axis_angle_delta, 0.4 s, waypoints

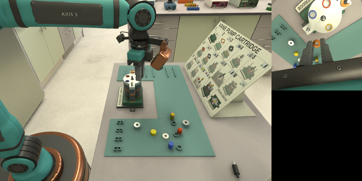R 618 116 147, 0 0 -100, 39 92 0, 17. Camera 609 -406 496, -1 78 -63, 100 0 -1

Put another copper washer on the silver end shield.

position: -3.0 -0.5 -0.6; rotation: 0.87 -0.45 0.20 0.1; gripper: 1.1
